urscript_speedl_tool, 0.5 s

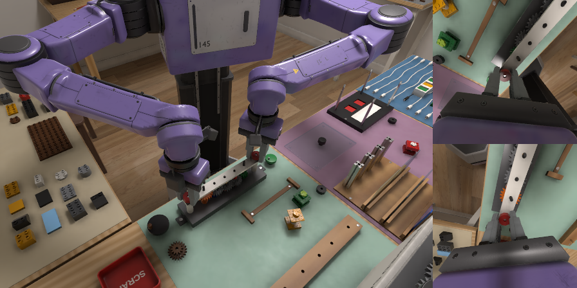R -66 518 349, 1 100 0, 89 -1 -45, 23. L 105 518 479, 0 100 0, -89 0 46, 24. Base. Camera 1404, 0 71 71, 100 0 0

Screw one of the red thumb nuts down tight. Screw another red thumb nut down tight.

speedl(in_tool([0.000, 0.001, 0.000, 0.01, 0.01, -2.20]), a=5) # right
rq_move(165) # right
speedl(in_tool([0.001, 0.000, 0.000, 0.00, 0.00, -2.20]), a=5) # left
rq_move(149) # left
set_base([0.000, 0.000, 0.000])
